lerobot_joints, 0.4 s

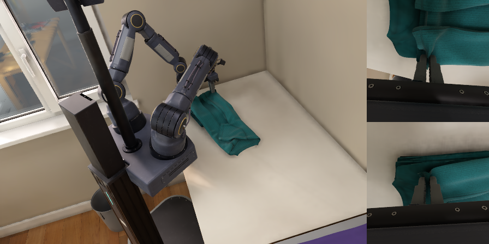R joints -19 81 20 48 -42 67 -116, 580 87 103, 0 0 -100, -32 -95 1, 8. L joints -10 48 -4 109 -34 31 20, 434 136 103, 0 0 -100, -32 -95 0, 5. Torso joints 594. Base. Camera -436 -996 1048, 46 65 -60, 70 -68 -20
{"right_j1.pos": -18.7, "right_j2.pos": 81.5, "right_j3.pos": 19.8, "right_j4.pos": 47.8, "right_j5.pos": -42.0, "right_j6.pos": 67.4, "right_j7.pos": -116.1, "right_grip.pos": 7, "left_j1.pos": -10.4, "left_j2.pos": 47.7, "left_j3.pos": -3.7, "left_j4.pos": 108.6, "left_j5.pos": -34.3, "left_j6.pos": 31.3, "left_j7.pos": 20.0, "left_grip.pos": 4, "t1.pos": 593.6, "forward.pos": 0.0, "left.pos": 0.0, "turn_left.pos": 0.0}

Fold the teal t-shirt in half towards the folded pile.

{"right_j1.pos": -20.5, "right_j2.pos": 87.1, "right_j3.pos": 19.8, "right_j4.pos": 40.2, "right_j5.pos": -41.8, "right_j6.pos": 68.4, "right_j7.pos": -117.3, "right_grip.pos": 7, "left_j1.pos": -7.4, "left_j2.pos": 50.2, "left_j3.pos": -4.8, "left_j4.pos": 107.2, "left_j5.pos": -35.4, "left_j6.pos": 28.9, "left_j7.pos": 17.9, "left_grip.pos": 0, "t1.pos": 593.6, "forward.pos": 0.0, "left.pos": 0.0, "turn_left.pos": 0.0}
